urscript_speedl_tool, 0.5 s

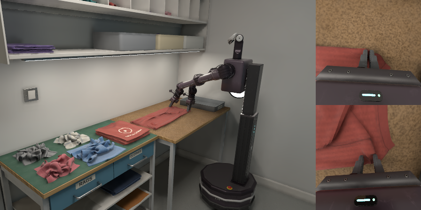R 337 700 2276, -12 99 7, 56 1 83, 25. L 156 698 2401, -41 86 29, 57 0 82, 5. Base. Camera 1517, 1 28 96, 100 -3 0

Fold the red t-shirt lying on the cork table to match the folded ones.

speedl(in_tool([0.000, -0.010, 0.002, 0.00, 0.00, 0.00]), a=5) # right
rq_move(223) # right
speedl(in_tool([0.000, 0.000, 0.000, 0.00, 0.00, 0.00]), a=5) # left
rq_move(239) # left
set_base([0.000, 0.000, 0.000])
